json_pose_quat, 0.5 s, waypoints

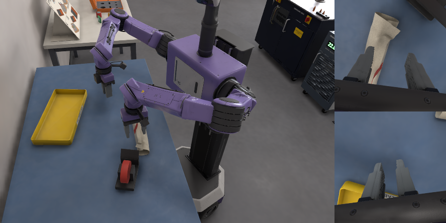R 428 -225 89, -1 0 -100, 0 100 0, 24. L 441 64 90, -1 0 -100, 97 -26 -1, 56. Base. Camera 758 675 844, -45 -58 -68, -82 57 5
{"right": {"position": [0.428, -0.225, 0.089], "rotation": [0.005, -0.002, -1.000, 0.000], "gripper": 0.024}, "left": {"position": [0.441, 0.064, 0.090], "rotation": [0.003, -0.793, -0.609, 0.004], "gripper": 0.056}, "base": [0.000, 0.000, 0.000]}

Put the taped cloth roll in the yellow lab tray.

{"right": {"position": [0.421, -0.227, 0.092], "rotation": [0.000, -0.002, -1.000, 0.000]}, "left": {"position": [0.433, 0.062, 0.094], "rotation": [0.001, -0.794, -0.609, 0.000]}, "base": [0.002, 0.000, 0.004]}
